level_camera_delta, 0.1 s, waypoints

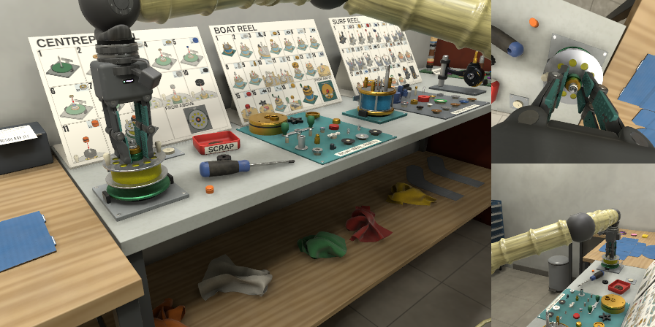R -202 219 600, 0 100 0, -80 0 -60, 27. Base. Camera 313, -1 39 92, 100 3 0

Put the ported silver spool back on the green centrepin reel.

R500514500500500500473 B500500500
